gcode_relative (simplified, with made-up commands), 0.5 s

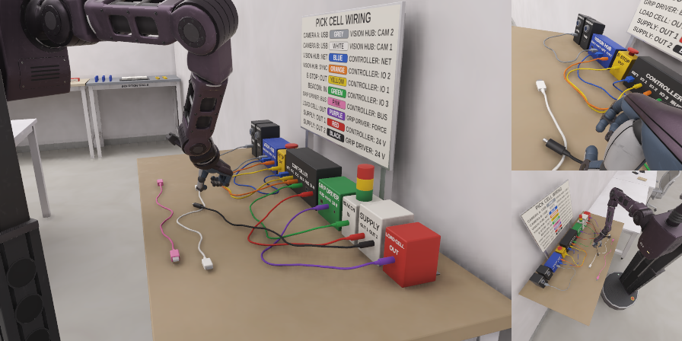R 280 -316 63, 8 34 -94, 98 -21 0, 11, tips 15 23 91, 15 56 92, 5 36 62, -8 34 55, -18 33 50. Base. Camera -519 -902 417, 83 47 -30, 49 -87 -2

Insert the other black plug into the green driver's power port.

G91 G1 X2.8 Y10.5 Z-5.9 A2.3 B-0.4 C-1.3 S11.0
